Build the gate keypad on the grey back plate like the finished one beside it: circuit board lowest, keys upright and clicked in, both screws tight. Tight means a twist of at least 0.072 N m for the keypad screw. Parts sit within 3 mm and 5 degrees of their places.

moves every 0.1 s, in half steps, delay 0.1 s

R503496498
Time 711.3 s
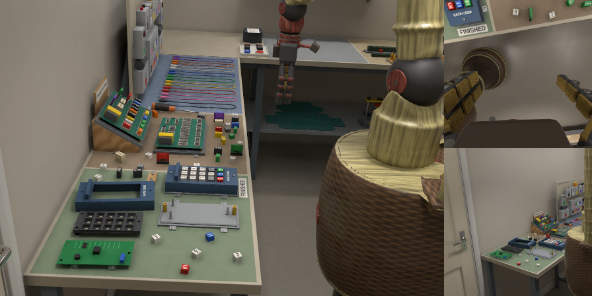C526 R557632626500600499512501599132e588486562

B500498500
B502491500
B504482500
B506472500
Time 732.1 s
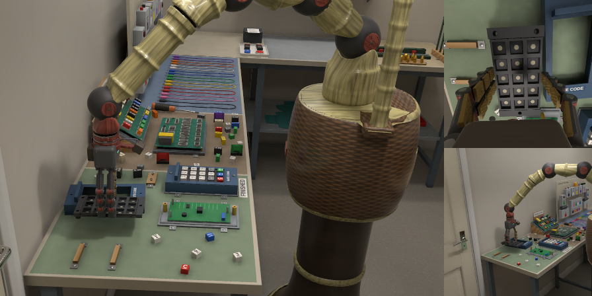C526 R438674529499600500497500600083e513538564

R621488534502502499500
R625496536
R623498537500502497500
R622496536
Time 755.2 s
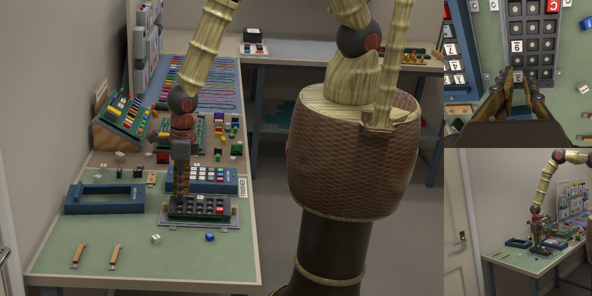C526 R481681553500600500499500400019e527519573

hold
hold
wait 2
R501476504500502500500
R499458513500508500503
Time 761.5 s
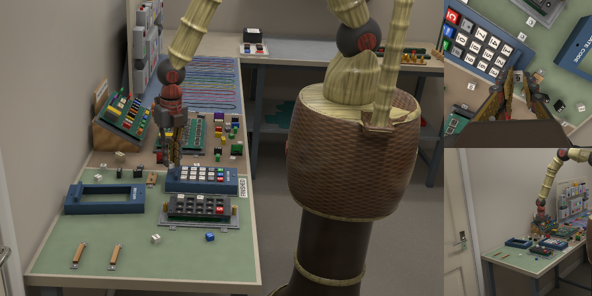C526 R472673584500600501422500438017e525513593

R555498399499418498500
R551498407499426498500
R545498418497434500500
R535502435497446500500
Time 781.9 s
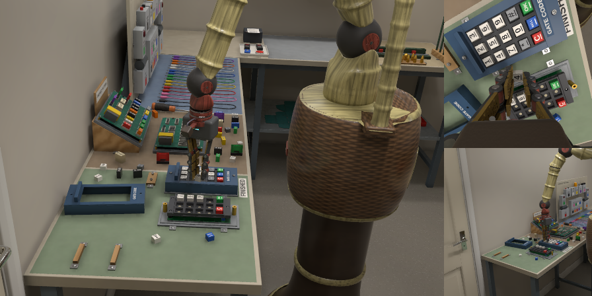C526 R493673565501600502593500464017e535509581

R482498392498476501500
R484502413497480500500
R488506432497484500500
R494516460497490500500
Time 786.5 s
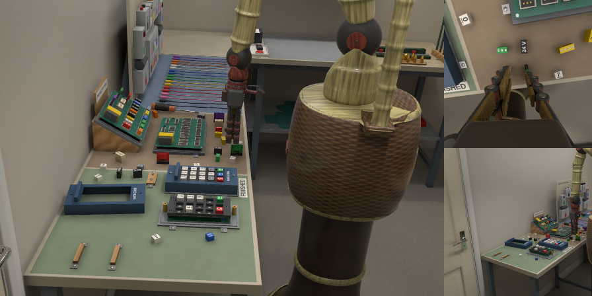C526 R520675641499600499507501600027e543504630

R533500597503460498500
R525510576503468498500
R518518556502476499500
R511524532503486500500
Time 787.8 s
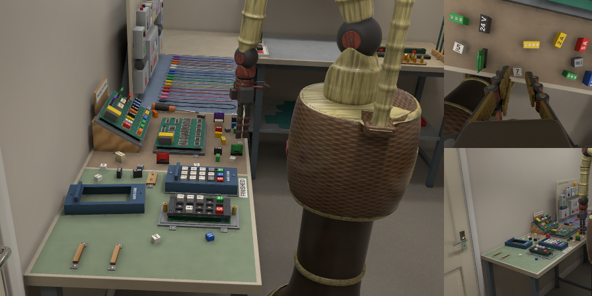C526 R527680661500600500478500597027e546509648

hold
R502498496
hold
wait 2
R503510498
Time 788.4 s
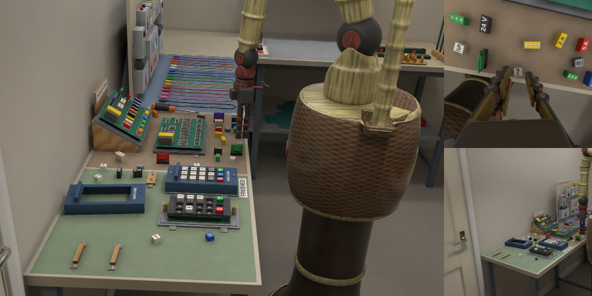C526 R527680661500600500478500597027e546509648

R504522499
R504530499
R500526500500500500484
R502522499
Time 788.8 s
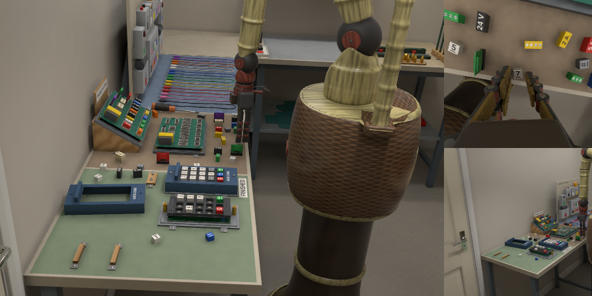C526 R527685661500600500478500597027e544513650

R503516498
hold
hold
hold
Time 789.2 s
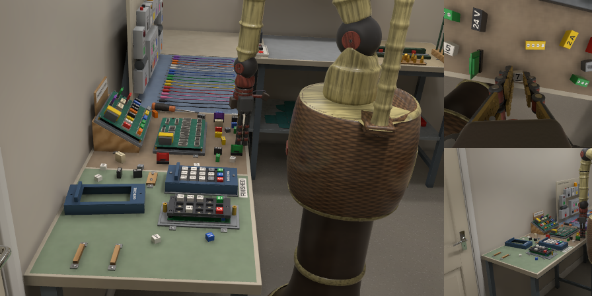C526 R527688661500600500478500597018e542516651

hold
hold
R502498499500500500490
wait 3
R502474499
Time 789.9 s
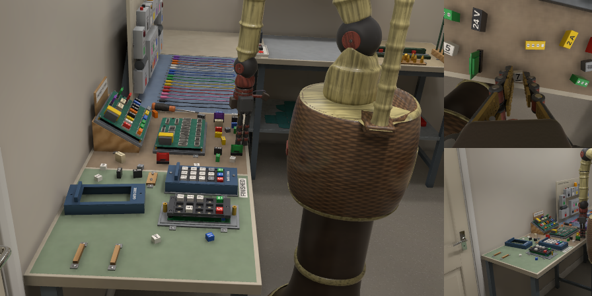C526 R528689661500600500478500597017e542516651

R500448497
R497420490
R496416471
R482438434500504500500
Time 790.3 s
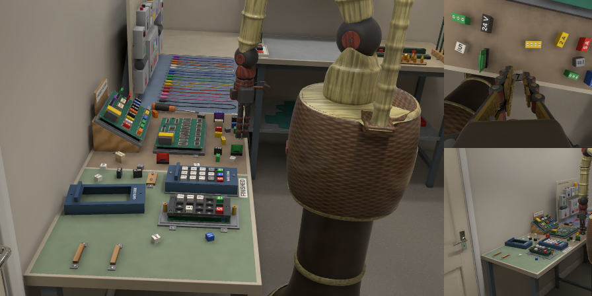C526 R527678660500600500478500598017e546509648

R473472394500506500500
R465494370500506500500
R463500366498506501500
R465500365497508500500
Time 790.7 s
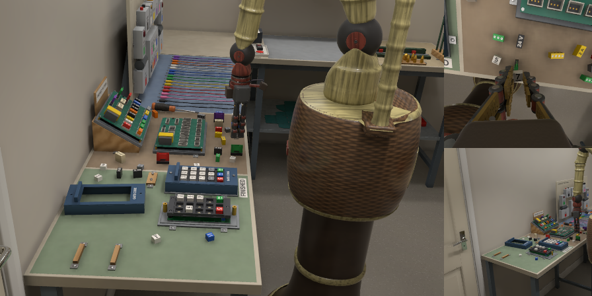C526 R522672640500600501481499598017e546502633

R467500366497508500500
R467498366496508501500
R467498366497506502500
R467498366497506502500
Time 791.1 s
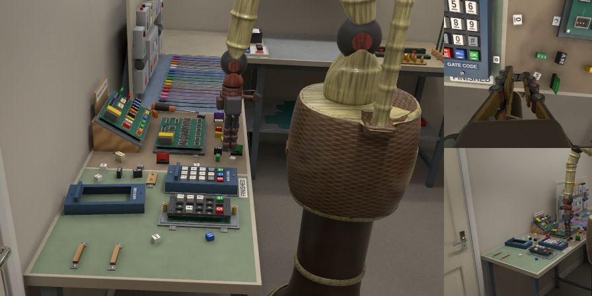C526 R515672614500600501487499599017e541502614

R466498367497506500500
R467498369497508500500
R465498370496508501500
R468500370496508501500
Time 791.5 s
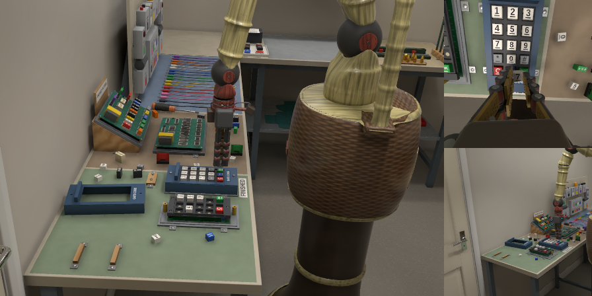C526 R508672588500600502491498600017e539503596

R467498369497508500500
R467498369497508500500
R467498371497506500500
R469498382496506501500
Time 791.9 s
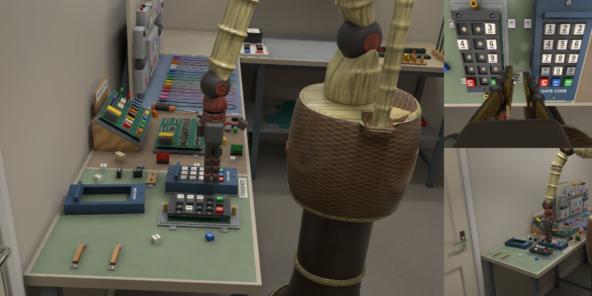C526 R501673562500600501497499600017e539506580

R474498395498506501500
R480502414498506501500
R484508433
R491518460497502500500
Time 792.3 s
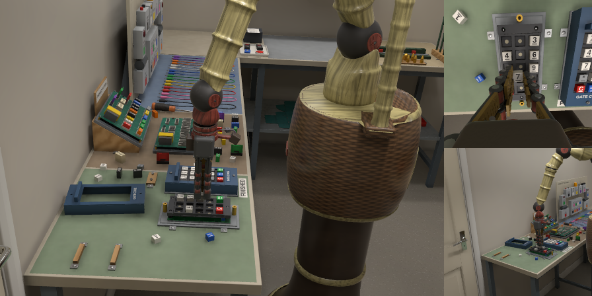C526 R496673542500600501501499600017e539510568

R497522482
R500516497
hold
hold
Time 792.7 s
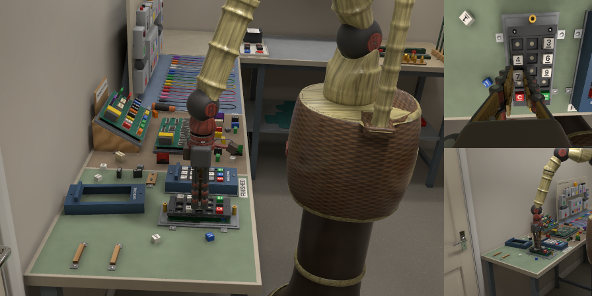C526 R495677538500600500501500600017e536515564

hold
hold
hold
hold
R504496505
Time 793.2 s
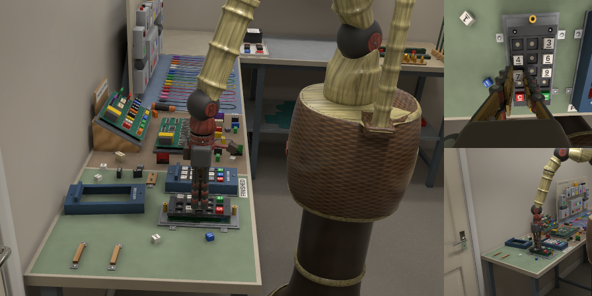C526 R495677538500600500501500600017e536515564

hold
hold
hold
R501504502
R501512504500500500510
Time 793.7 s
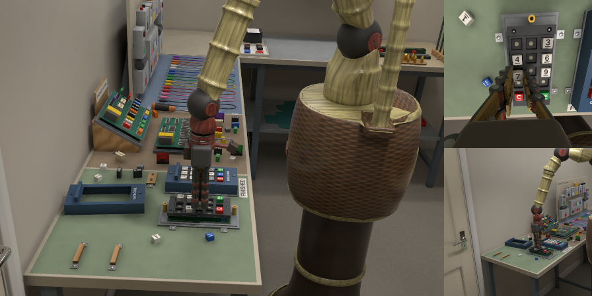C526 R495677539500600500501500600017e537515564

R501516504500500500507
R501514502
hold
R504502502
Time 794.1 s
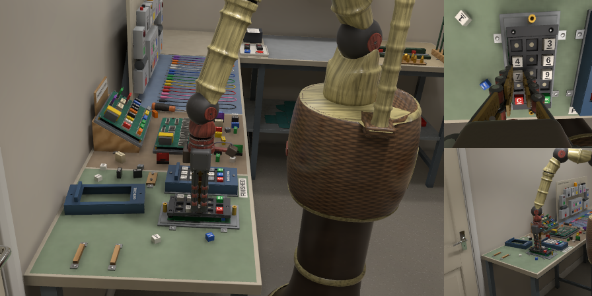C526 R495680539501600500501500600017e535517564

hold
hold
hold
hold
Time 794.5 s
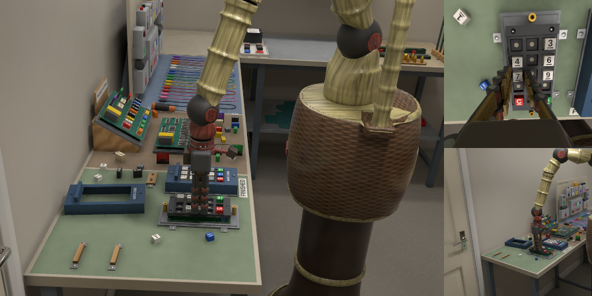C526 R495681539500600500501500600024e535517564

hold
R502478499498498501500
R504460492498494501503
R515460467500476500500
R528476440502456499500
R533490422500444500500
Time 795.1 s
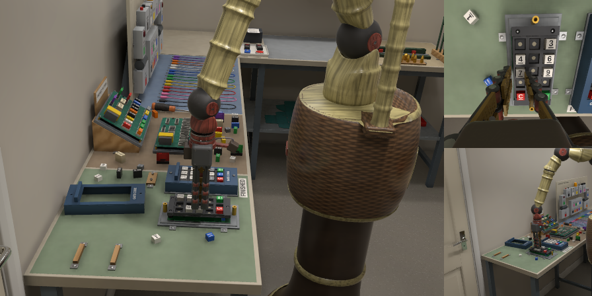C526 R496676536500600500495500600024e538514564

R530496422500446500500
R526510440500456500500
R518520460500468500500
R512526482497484500500
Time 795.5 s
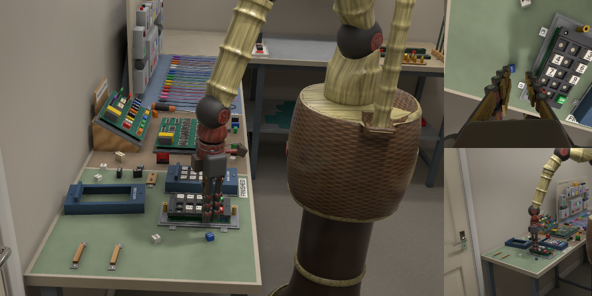C526 R502675521500600501460499592027e542515555

R505520494497494500500
R504512505
R502502503
hold
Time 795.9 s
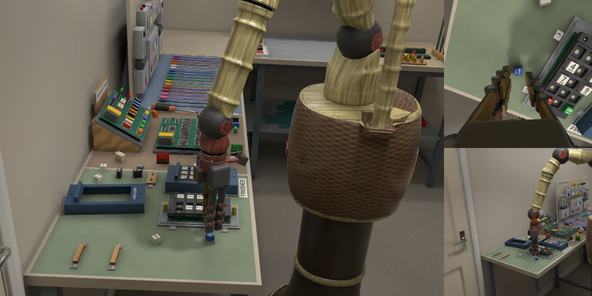C526 R503680519500600500453500588027e541519552

R503496500
hold
R501504502
R502516503
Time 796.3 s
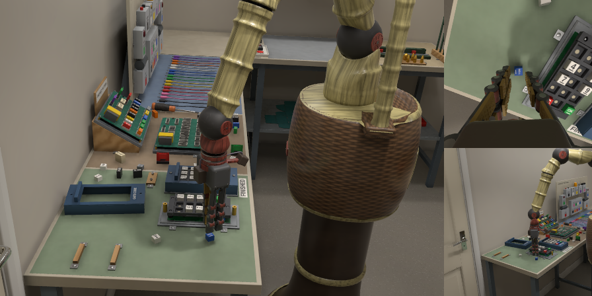C526 R503680519500600500453500588027e541519552

R502526503
R504530502
R503524500500502500484
R504518502
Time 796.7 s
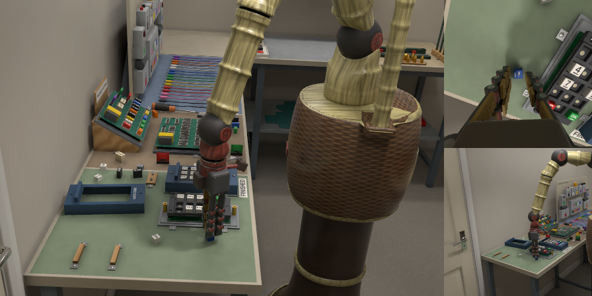C526 R503685519500600500453500588027e539523551

R501510502
hold
hold
hold
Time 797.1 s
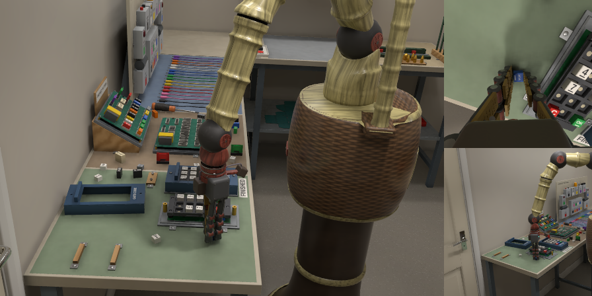C526 R503689519501600500454500589018e538525550

hold
hold
R501496502498500501490
hold
hold
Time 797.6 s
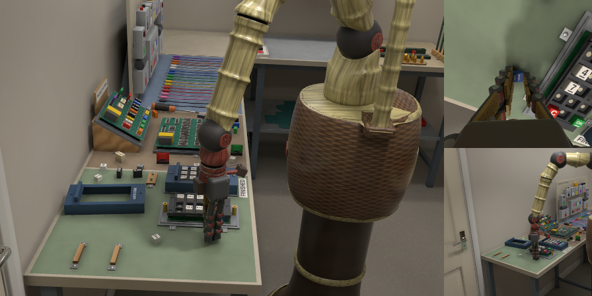C526 R503689519500600500454501589017e538525550

R504496502
hold
hold
R501478502
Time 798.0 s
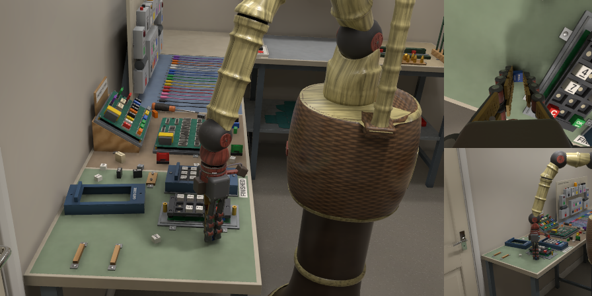C526 R503689519500600499454501589017e539525550

R502456503
R502428503500498500500
R505420511502490499500
R510434535503460500500
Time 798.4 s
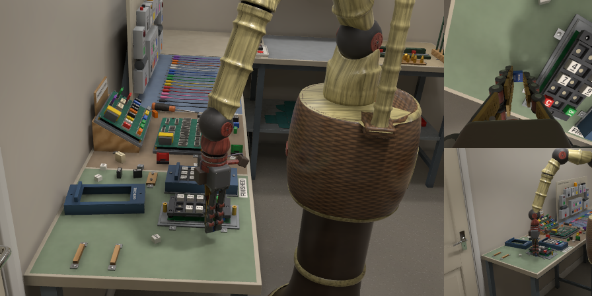C526 R503679519500600499453501588017e541519552

R516462563503428500500
R522488582502410499500
R520494582500408500500
R520498576502414499500
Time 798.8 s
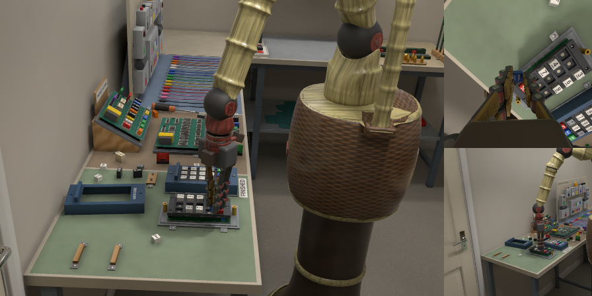C526 R506673531500600500417500556017e544510560

R518498566503424500500
R516504553503438500500
R512510541501452502500
R509518526500470500500
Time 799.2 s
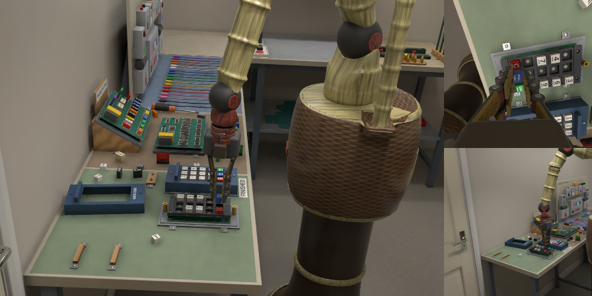C526 R509674544500600500401500511017e544508566

R504520512
hold
R503504500
R503496500
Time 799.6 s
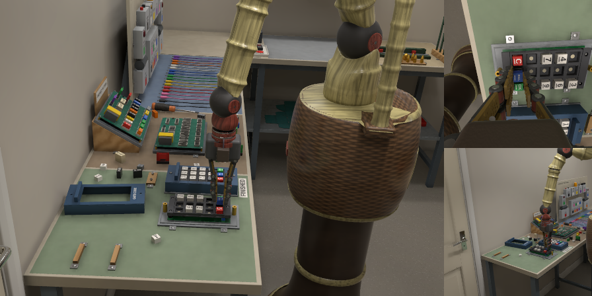C526 R509677546500600500400500502017e542511567

hold
hold
R502504503
R502510506500498500510
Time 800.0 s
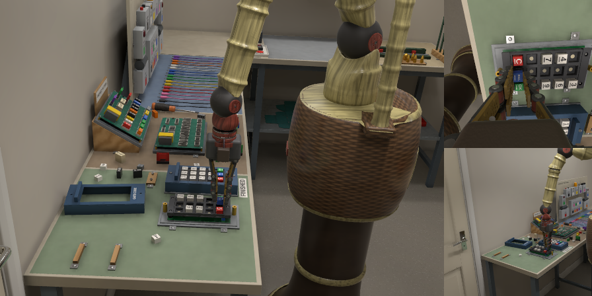C526 R509677546500600500400500502017e542510567

R504514505500498500507
R502512503
R504508502
hold
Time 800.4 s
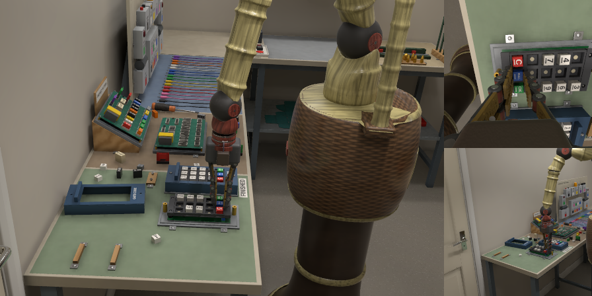C526 R509680546500600500400500501022e540513566

hold
hold
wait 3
R499476498500500500503
R490458493500496500500
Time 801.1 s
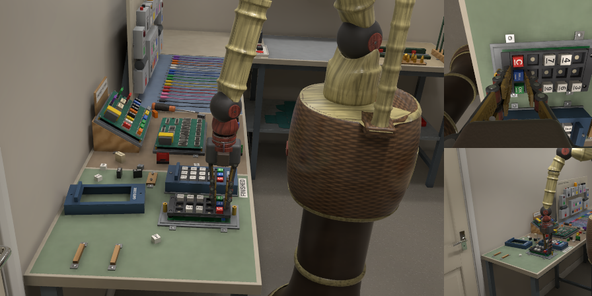C526 R509681546500600500400500501024e540513566

R460460472500482500500
R433478452500470500500
R408492433500462500500
R400498426501458502500
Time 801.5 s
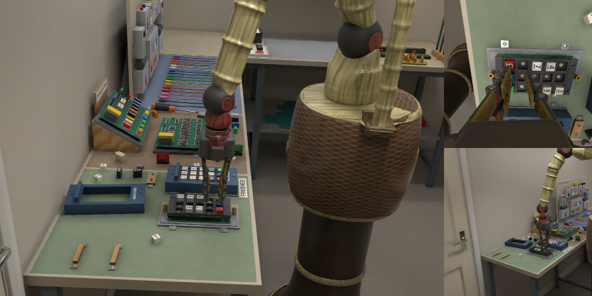C526 R503675541500600500400500490027e540511566

R400498426501456502500
R404496428500456503500
R413492437498460501500
R423496444498466501500
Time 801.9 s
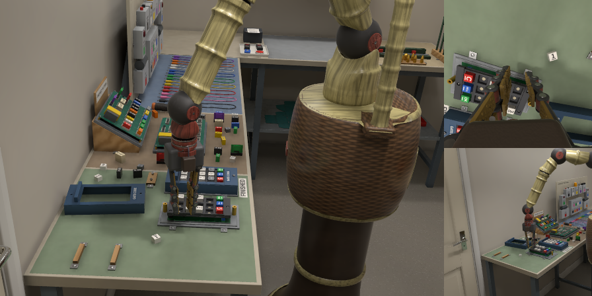C526 R482675526501600501408501461027e533520559

R438506456498474501500
R457518467498480501500
R478524484500488503500
R494522495
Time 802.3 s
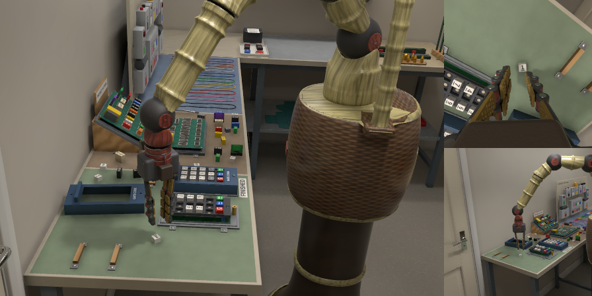C526 R469677516501600501417501444027e527529555

R501514502
R502504503498500501500
hold
hold
